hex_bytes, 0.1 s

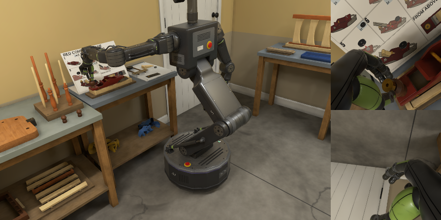R 302 1008 1933, -11 -4 99, -20 98 2, 70, tips 15 5 124, 24 89 125, 6 90 126, -10 40 66, -22 39 60. L -525 563 1534, 1 100 -1, 60 -2 -80, 19, tips 15 -30 124, 24 -64 125, 6 -64 125, -10 -42 56, -22 -42 51. Base. Camera 1443, -3 48 88, 100 7 0

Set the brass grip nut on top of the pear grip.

80080080080080080046780080080080080080080080080080080080080080080080C8037F37FC801A4FF5A800800800800800800800800800800800800800800800800800800
